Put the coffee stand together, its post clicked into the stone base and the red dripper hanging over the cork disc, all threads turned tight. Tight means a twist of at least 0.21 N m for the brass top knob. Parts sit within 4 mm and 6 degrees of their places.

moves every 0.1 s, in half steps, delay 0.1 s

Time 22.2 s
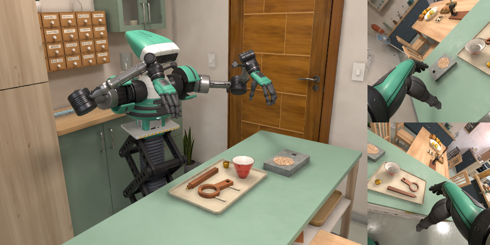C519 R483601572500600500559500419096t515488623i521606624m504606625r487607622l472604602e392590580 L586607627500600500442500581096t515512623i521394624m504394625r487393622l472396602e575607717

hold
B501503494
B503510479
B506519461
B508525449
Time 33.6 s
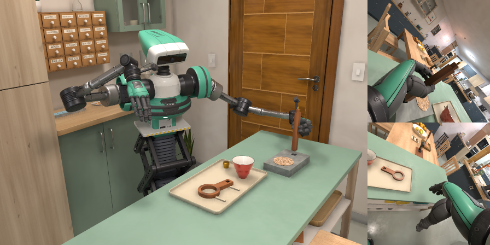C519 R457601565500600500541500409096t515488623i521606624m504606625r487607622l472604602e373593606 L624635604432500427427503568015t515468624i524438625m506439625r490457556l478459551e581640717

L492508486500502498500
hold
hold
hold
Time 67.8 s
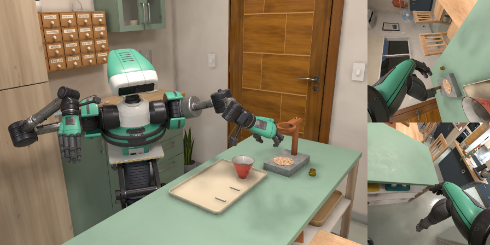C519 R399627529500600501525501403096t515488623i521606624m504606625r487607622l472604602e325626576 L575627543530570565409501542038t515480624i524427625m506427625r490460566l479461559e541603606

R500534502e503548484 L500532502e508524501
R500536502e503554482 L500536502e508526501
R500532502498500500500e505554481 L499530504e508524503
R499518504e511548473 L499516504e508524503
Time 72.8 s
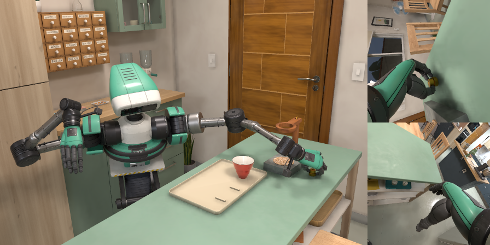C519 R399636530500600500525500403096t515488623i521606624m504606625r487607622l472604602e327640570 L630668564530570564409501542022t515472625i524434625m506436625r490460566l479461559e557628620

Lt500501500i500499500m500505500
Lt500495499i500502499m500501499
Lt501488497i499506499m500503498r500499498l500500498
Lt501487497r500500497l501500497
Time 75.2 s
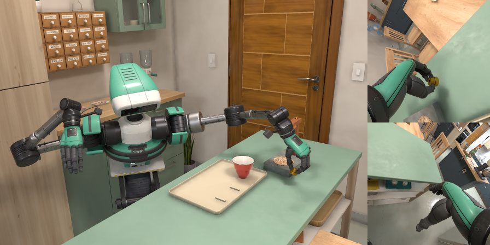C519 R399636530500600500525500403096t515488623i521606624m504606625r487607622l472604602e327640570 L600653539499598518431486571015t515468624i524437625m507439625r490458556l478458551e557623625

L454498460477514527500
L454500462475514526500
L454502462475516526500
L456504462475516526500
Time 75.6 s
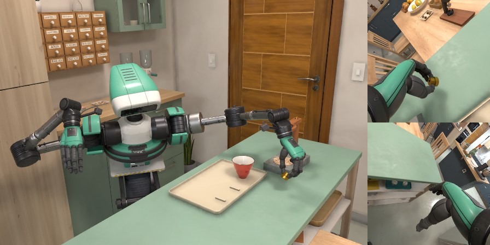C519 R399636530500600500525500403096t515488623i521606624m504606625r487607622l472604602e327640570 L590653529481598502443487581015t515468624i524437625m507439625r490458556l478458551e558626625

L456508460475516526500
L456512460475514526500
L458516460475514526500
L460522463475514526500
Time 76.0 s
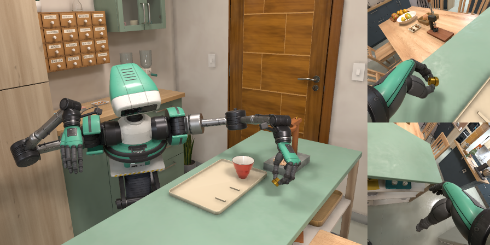C519 R399636530500600500525500403096t515488623i521606624m504606625r487607622l472604602e327640570 L579655520462592489454492589015t515468624i524437625m507439625r490458556l478458551e559630625

L463530465475514526500
L467534470478514525500
L477536480485510518500e501520496
L486534489490506509500e502512498
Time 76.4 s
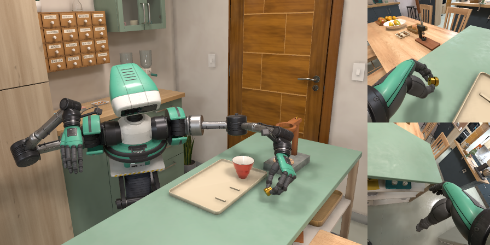C519 R399636530500600500525500403096t515488623i521606624m504606625r487607622l472604602e327640570 L572662513446582480464499593015t515468624i524437625m507439625r490458556l478458551e559636623

L495522495495502503500
L498512500
hold
hold
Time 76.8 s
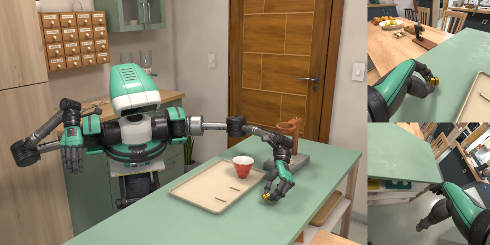C519 R399636530500600500525500403096t515488623i521606624m504606625r487607622l472604602e327640570 L571665513445581479465500594015t515468624i524437625m507439625r490458556l478458551e559637624

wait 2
L500504500
L500510500
L500512500
L500512502
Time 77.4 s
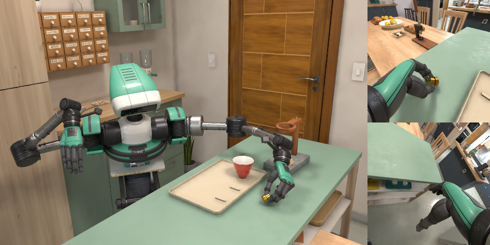C519 R399636530500600500525500403096t515488623i521606624m504606625r487607622l472604602e327640570 L571667513445581479465500594015t515468624i524437625m507439625r490458556l478458551e559637624

L500510502
L500506500
L500502500
Lt500486496m499509496
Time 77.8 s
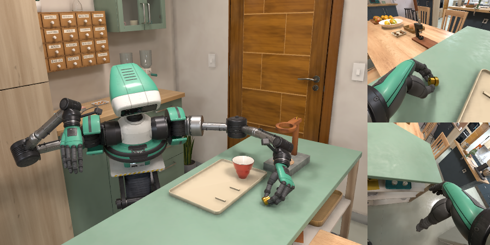C519 R399636530500600500525500403096t515488623i521606624m504606625r487607622l472604602e327640570 L571669513445581479465500594015t515468624i524437625m507439625r490458556l478458551e559638624

hold
hold
Lt500493498i500503499m500504498
Lt501500500i500499500m501500500
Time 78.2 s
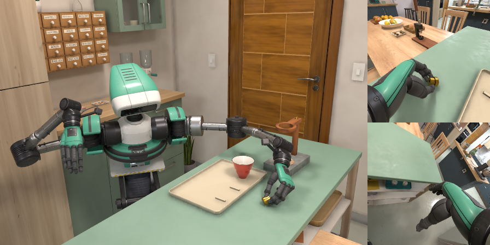C519 R399636530500600500525500403096t515488623i521606624m504606625r487607622l472604602e327640570 L571669513445581479465500594015t515469624i524437625m506439625r490458556l478458551e559638624

L500498500t500501500m500499500
Lt500501500i500498500m500498500
L498496500t500501500i500498500m500498500
Lt500502500i500497500m500497500
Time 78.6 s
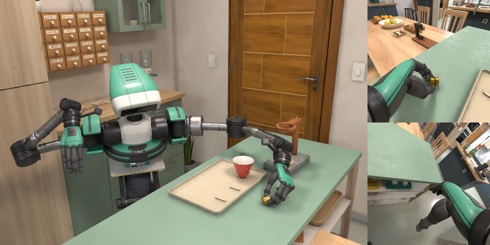C519 R399636530500600500525500403096t515488623i521606624m504606625r487607622l472604602e327640570 L571669513445581479465500594020t515470624i524435625m507437625r490458556l478458551e559638624

L500496502500500498500t500509500i500491501m500490500r500500503l500501503
L502494502t500511500i500490501m500489500r500501504
L502484500501500496500i500494500r500502507l501502506
L502474500501500492500i500498500l500501504
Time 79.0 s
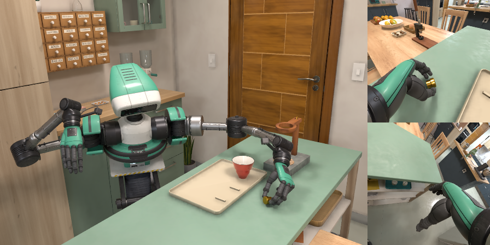C519 R399636530500600500525500403096t515488623i521606624m504606625r487607622l472604602e327640570 L571667513446582480465500594040t515480624i524425625m507426625r490459560l478460554e559637624

L496474499507502481500r500500504l500500503
L492480499511502471500r500500502l500500502
L490480496510502465500r500500502
L489482496510502463500
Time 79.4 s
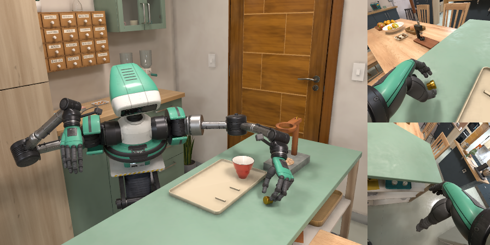C519 R398636530500600500525500403096t515488623i521606624m504606625r487607622l472604602e327640570 L571663513462591485466501594042t515482624i524425625m507425625r490459564l478460558e558634623

L487484496513502462500r500500502l500500501
L487486496513502462500e492470486
L487486496512502464500
L485486495512502464500l501501501
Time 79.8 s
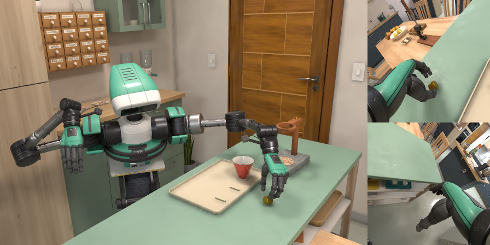C519 R399636530500600500525500403096t515488623i521606624m504606625r487607622l472604602e327639571 L569660512488599494468502595042t515482624i524425625m507425625r490459566l478460559e557628621

L483494495512502464500
L481492493512504464500
L481494493513504462500
L481494493513502462500
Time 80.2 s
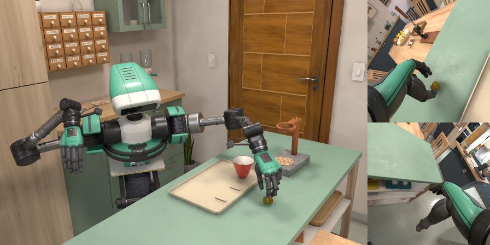C519 R399636530500600500525500403096t515488623i521606624m504606625r487607622l472604602e327640571 L567659511515599503470502595042t515482624i524425625m507425625r490459566l479461560e555625617

L481496495512502464500
L481498495512502464500e484482477
Re500504498 L481502493512502464500e482480475
L481504493512502464500e480484474
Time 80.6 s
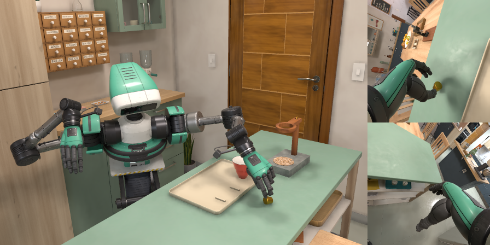C519 R399636530500600500525500403096t515488623i521606624m504606625r487607622l472604602e327640571 L564658510541591511472502596042t515482624i524425625m507425625r490459566l479461560e551621612

L483510495513502462500e480488472
L483508495512502464500
L484510497512502466500
L488516498512502466500
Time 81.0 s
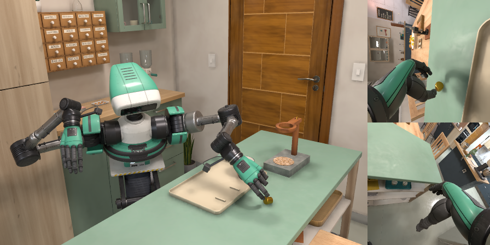C519 R398636530500600500525500403096t515488623i521606624m504606625r487607622l472604602e327640570 L561659509564575517473500596042t515482624i524425625m507425625r490459566l479461560e547619606

L494512497509502473500
L498510498505502481500
hold
L500502502503500496500
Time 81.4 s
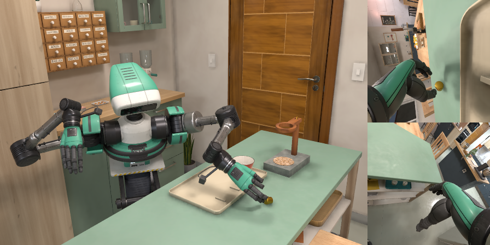C519 R398636530500600500525500403096t515488623i521606624m504606625r487607622l472604602e327640570 L561661509575564520475500597042t515482624i524425625m507425625r490459566l479461560e545619603

hold
L498500502500500500500
hold
L500498500
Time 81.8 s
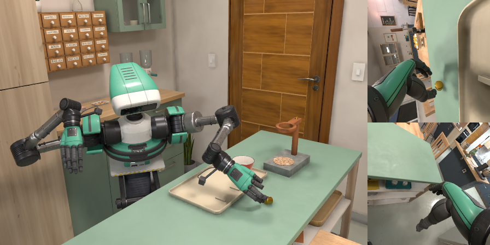C519 R398636530500600500525500403096t515488623i521606624m504606625r487607622l472604602e327640570 L560661509575563520475500597042t515482624i524425625m507425625r490459566l479461560e545619603

L502498500
L510504504500496502500
L519508507500490502500
L523512510498490502500
L521514508498492502500
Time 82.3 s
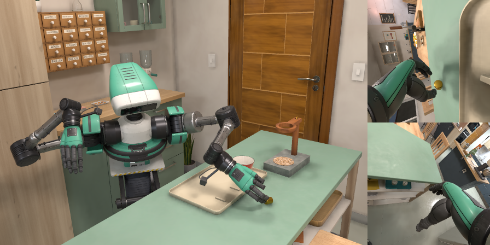C519 R398636530500600500525500403096t515488623i521606624m504606625r487607622l472604602e327640570 L563663510573564523470500595042t515482624i524425625m507425625r490459566l479461560e545620603

L519518507
L515520507
L511522506
L510518504
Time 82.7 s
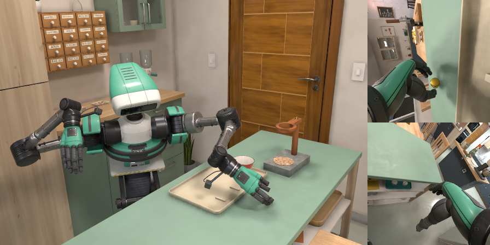C519 R398636530500600500525500403096t515488623i521606624m504606625r487607622l472604602e327640570 L567667511572565524468500595042t515482624i524425625m507425625r490459566l479461560e547622604

L508510503
hold
hold
hold
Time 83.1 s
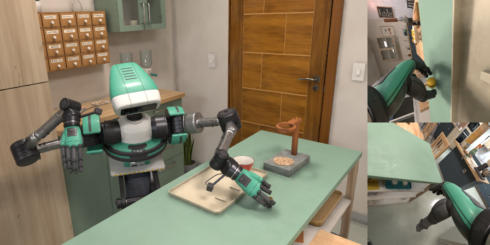C519 R398636530500600500525500403096t515488623i521606624m504606625r487607622l472604602e327640570 L568669512572565524468500595042t515482624i524425625m507425625r490459566l479461560e547623605

Lt500495500i500505500m500505500
hold
Li500505500m500505500
Lt500496500i500505500m500505500
Li500505500m500505500
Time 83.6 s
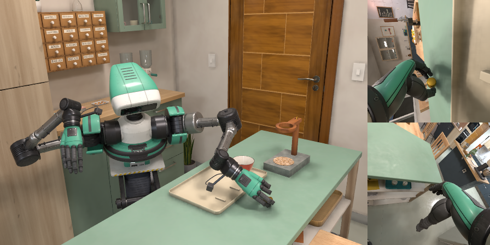C519 R398636530500600500525500403096t515488623i521606624m504606625r487607622l472604602e327640570 L568669512572565524468500595031t515477624i524431625m507431625r490459566l479461560e547623605

Lt500496500i500505500m500505500
Lt500496500i500506500m500505500
Lt500501500i500506500m500505500
Lt500496499i499502499m499502499r500500499
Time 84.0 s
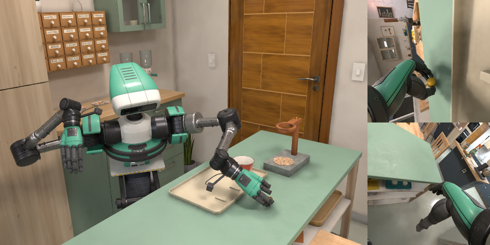C519 R398636530500600500525500403096t515488623i521606624m504606625r487607622l472604602e327640570 L568669512572565524468500595024t515476625i524436626m507436626r490459566l479461560e547623605

Lt501488497i499504498m499504498r500500497l500500498
Lt502480495i499505498m499505497
L500498500i499507498m500506497r500500497l501500497
Li499509498m500508497r500500497
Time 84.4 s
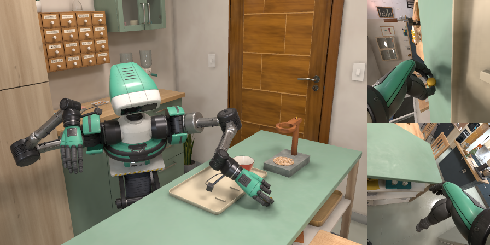C519 R398636530500600500525500403096t515488623i521606624m504606625r487607622l472604602e327640570 L568669512572565524468500595022t515473624i524436626m506436625r490460564l479461558e547623605

Lt501484496i498510497l501499497
Lr500500497
Ll500500498
Lr499500497l500500498
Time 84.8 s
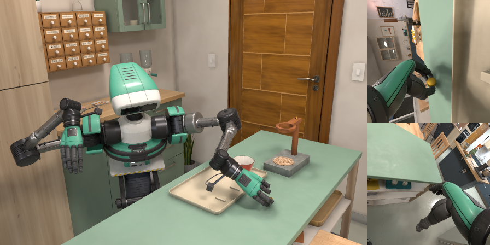C519 R398636530500600500525500403096t515488623i521606624m504606625r487607622l472604602e327640570 L568669511572565524468500595022t515473624i524436626m506437625r491460560l479460555e547623605

L500492502500498502500
L500478502497498508500t501483495i499509497r500499497l500499498e501486506
L502470502493500515500
L504474503492500525500
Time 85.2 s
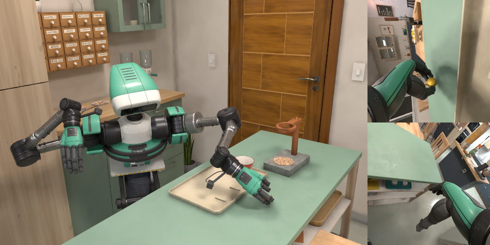C519 R398636530500600500525500403096t515488623i521606624m504606625r487607622l472604602e327640570 L568666512568569523467500595022t515473624i524436625m506437625r490459557l479460552e548621606

L505480505488500533500r499499499l500499499
L505484505488500534500
L505484505488500534500
L505484505488500536500r500498499l500499499
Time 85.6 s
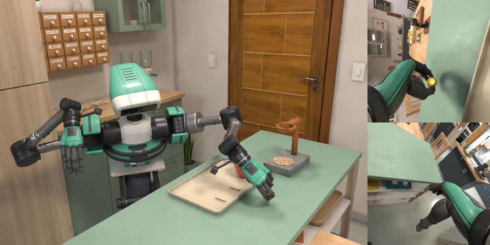C519 R399636530500600500525500403096t515488623i521606624m504606625r487607622l472604602e327640570 L568663512549585517467500595022t515473624i524436625m506437625r490458556l478459551e551622611

L509484508488500536500
L509484508488500534500
L509486508488500534500e516506527
L509488510488500536500e514506527
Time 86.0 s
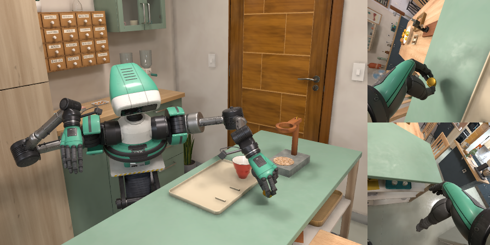C519 R399636530500600500525500403096t515488623i521606624m504606625r487607622l472604602e327640570 L569660513525596509468500595022t515473624i524436625m506437625r490457556l478458551e554624617

L510488512486500536500e514508527
L510494512486500534500
L510498512488500534500
L512504512488500536500
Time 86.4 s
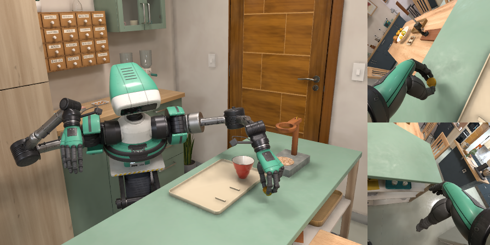C519 R399636530500600500525500403096t515488623i521606624m504606625r487607622l472604602e327640570 L570659515500600500468500595022t515473624i524436625m506437625r490457556l478458551e557627622

L510504510488500536500
L510508510488500534500
L509510508488500534500
L507510505488500533500
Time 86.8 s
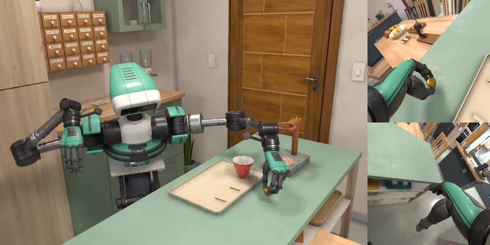C519 R399636530500600500525500403096t515488623i521606624m504606625r487607622l472604602e327640570 L571661517474596491468500595022t515473624i524436625m506437625r490457556l478458551e559631626

L505510505489500527500
L503512505493498519500
L504512503496498511500
L500506500
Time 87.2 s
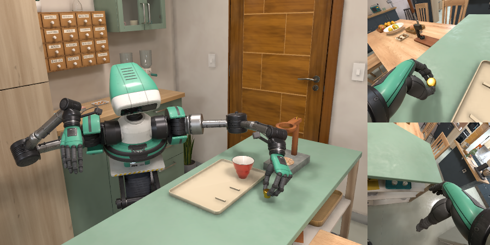C519 R399636530500600500525500403096t515488623i521606624m504606625r487607622l472604602e327640570 L572664517460590486467500594022t515473624i524436625m506437625r490457556l478458551e560634627

hold
hold
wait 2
L502504502499502504500
L502508502499502506500
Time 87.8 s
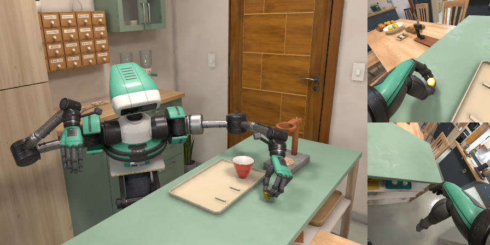C519 R399636530500600500525500403096t515488623i521606624m504606625r487607622l472604602e327640570 L571664517459590486467500594022t515473624i524436625m506437625r490457556l478458551e560634627

L502512500497500506500
L502510500497500506500
L500510502
L500510502500500502500
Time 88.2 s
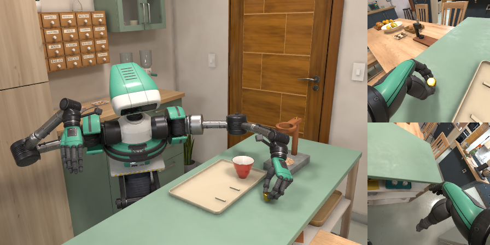C519 R399636530500600500525500403096t515488623i521606624m504606625r487607622l472604602e327640570 L572666517455588485468500595022t515473624i524436625m506437625r490457556l478458551e560636627

hold
L500500500
hold
hold
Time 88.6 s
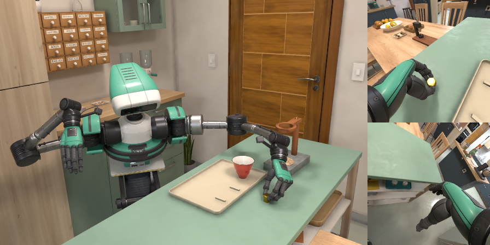C519 R399636530500600500525500403096t515488623i521606624m504606625r487607622l472604602e327640570 L572668517455588485468500595022t515473624i524436625m506437625r490457556l478458551e560636627

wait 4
Lt501491498i499505499m500504499
Lt500501500i500501500m500501500
Li500499500m500499500
L500498502498502500500t500501500i500498500m500498500
Lt500501500i500497500m500497500
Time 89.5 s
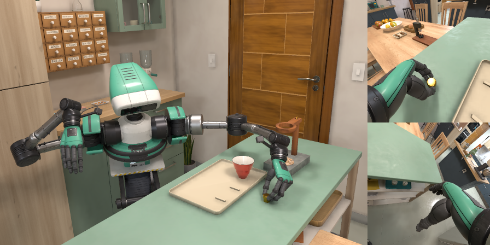C519 R398636530500600500525500403096t515488623i521606624m504606625r487607622l472604602e327640570 L572668517455588484468501595025t514475624i524435626m506435626r490457556l478458551e560636628

L500498500500502498500t500502500i500497500m500497500
L498498500503500492500t500507500i500492500m500492500r500502504l500502503
L496498499505500485500t501505500r500501503
L494498499508500477500t501503500r500502507l501502506
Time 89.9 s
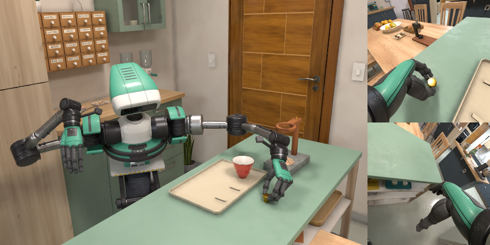C519 R399636530500600500525500403096t515488623i521606624m504606625r487607622l472604602e327640570 L571668517458590486469501595035t514479624i524429626m506430626r490458558l478459552e560635628

L494498499511500471500m500498500r500501504l500500504e496478497
L492496497512500467500r500500504l501500502
L492494497510500465500r500500502l500500502
L492498499510500467500r500500502
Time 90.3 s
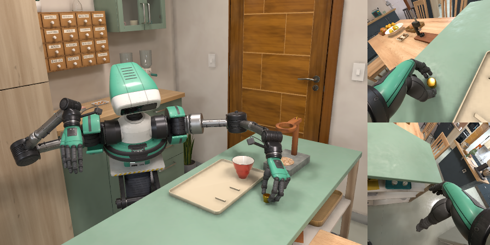C519 R398636530500600500525500403096t515488623i521606624m504606625r487607622l472604602e327640571 L571667517478597492469501595040t515481624i524426626m506426626r490459563l478460556e559631626

L494498499509500471500r500500502
L494498499508500477500r500500502l500500501
L496498499507500483500r500501501
L498498500504500490500r500501501l501500501
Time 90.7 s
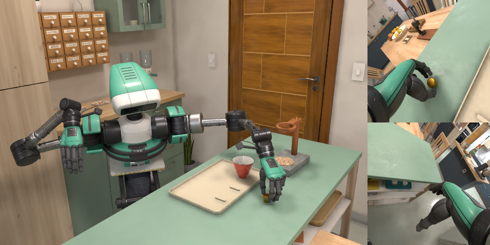C519 R398636530500600500525500403096t515488623i521606624m504606625r487607622l472604602e327640571 L571667517497600498469501595040t515481624i524426626m506426626r490459565l478460558e558630625

L500500500
hold
Ll500501501
hold
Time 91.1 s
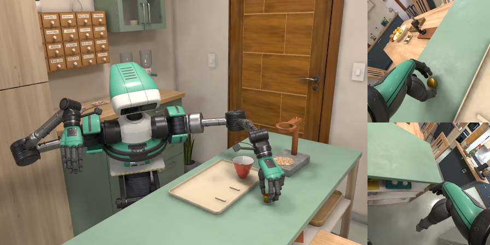C519 R399636530500600500525500403096t515488623i521606624m504606625r487607622l472604602e327640571 L571667517500600499469501595040t515481624i524426626m506426626r490460566l479461560e558630625

hold
L498500500500498498500t500495500i500506500m500506500
L498500500502496498500
Lt500495500i500506500m500506500
Lt500496500i499506500m500506500
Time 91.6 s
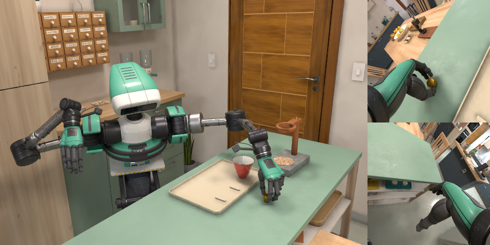C519 R398636530500600500525500403096t515488623i521606624m504606625r487607622l472604602e327640571 L570667517501600500467500594029t515476624i524432626m506432626r490460566l479461560e558629624

Lt500496500i500506500m500506500
Lt500501500i500506500m500506500
Lt500499499i500502499m500501499
Lt500491498i499504498m500504498r500500499l500500499
